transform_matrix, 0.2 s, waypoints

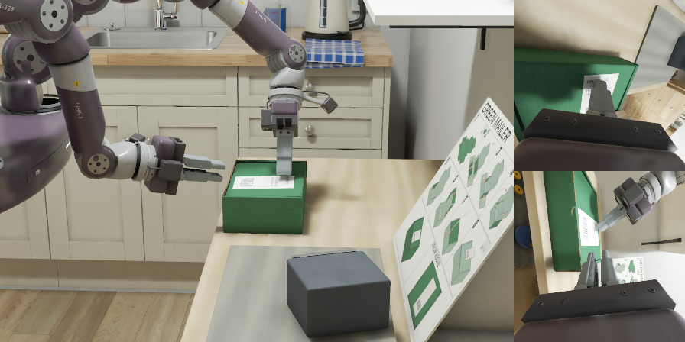R 412 108 913, 88 41 -23, 21 10 97, 12. L 534 195 893, 0 -50 -87, -1 -87 50, 0. Base. Camera 592 -1374 1380, -7 95 -30, 100 7 -1
right matrix: -0.419 0.209 0.884 0.412 0.908 0.098 0.407 0.108 -0.001 0.973 -0.231 0.913; gripper: 0.012
left matrix: 1.000 -0.008 -0.002 0.534 -0.008 -0.868 -0.497 0.195 0.002 0.497 -0.868 0.893; gripper: 0.000
base: 0.000 0.000 0.000

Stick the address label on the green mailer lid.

right matrix: -0.414 0.219 0.884 0.408 0.910 0.099 0.402 0.058 0.000 0.971 -0.240 0.923
left matrix: 1.000 -0.008 -0.004 0.506 -0.009 -0.868 -0.496 0.188 0.001 0.496 -0.868 0.891
